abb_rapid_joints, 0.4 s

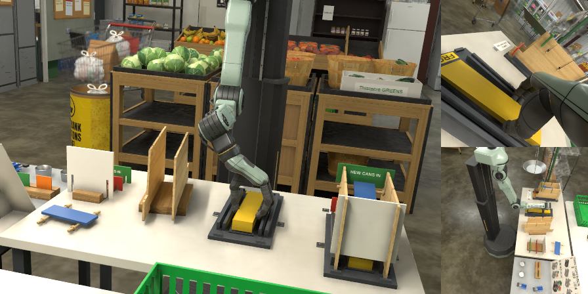R joints -20 15 80 36 -88 -87, 505 281 46, 9 2 -100, -28 96 -1, 49, tips 19 19 149, 26 88 150, 5 88 150, -16 87 145. Torso joints 751. Base. Camera 1731 781 624, -86 -43 -29, -46 88 7
MoveAbsJ [-19.7,15.2,80.0,36.3,-88.1,-87.4], vmax, fine, tool0;
g_MoveTo 49.5;
Set_thumb [19.3,19.3,148.7];
Set_index [26.4,87.9,149.7];
Set_middle [5.0,87.8,149.7];
Set_ring [-16.3,87.4,145.4];
Set_torso [751.2];
Set_base [0.0,0.0,0.0];

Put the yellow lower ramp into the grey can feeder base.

MoveAbsJ [-19.6,16.1,78.0,36.4,-88.1,-87.0], vmax, fine, tool0;
g_MoveTo 34.6;
Set_thumb [19.8,58.4,137.7];
Set_index [26.3,65.5,143.8];
Set_middle [5.7,75.0,145.8];
Set_ring [-16.3,81.8,144.4];
